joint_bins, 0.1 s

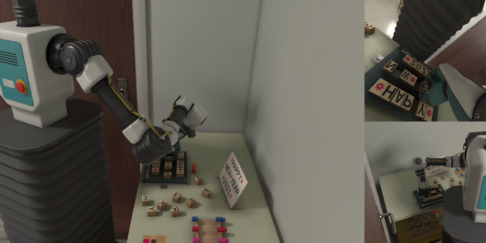R joints -6 44 106 81 -103 -99, 274 -337 852, 1 0 -100, -43 90 0, 12, tips 14 29 124, 15 66 125, 6 45 63, -10 43 56, -22 42 51. Torso joints 426. Base. Camera -671 -852 1583, 80 39 -46, 45 -89 2

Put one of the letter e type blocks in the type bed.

128 128 128 128 128 128 27 128 122 129 128 134 129 128 128 128 128 128 128 128 128 128 128 128 128 128
